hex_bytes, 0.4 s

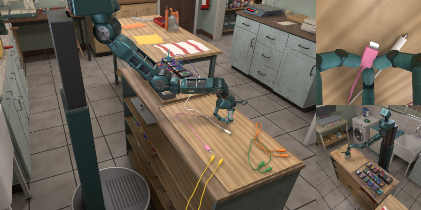R 363 801 1080, 10 99 -10, -74 1 -67, 14, tips 0 -21 136, 15 8 135, -7 4 135. Base. Camera 1717, 1 54 84, 100 -1 0

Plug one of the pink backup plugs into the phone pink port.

7B166B9028328A954DFFF800800800800800800800800800800800800
